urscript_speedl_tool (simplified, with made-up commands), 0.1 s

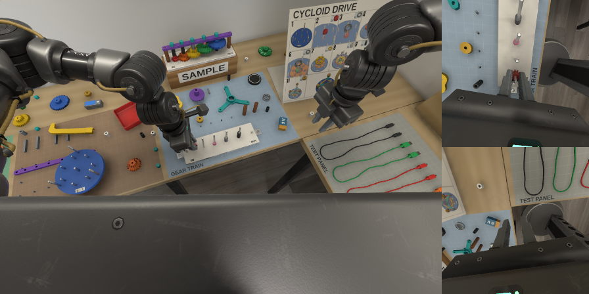R 296 510 312, 0 100 0, 41 0 -91, 24. L -89 573 276, 24 97 4, 17 0 -99, 15. Base. Camera 630, 0 91 42, 100 0 0

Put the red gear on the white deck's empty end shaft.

right: speedl(in_tool([0.000, 0.000, 0.000, 0.00, 0.00, 0.00]), a=5)
right: rq_move(200)
left: speedl(in_tool([-0.012, 0.001, 0.046, 0.00, 0.00, 0.00]), a=5)
left: rq_move(255)
set_base([0.000, 0.000, 0.00])
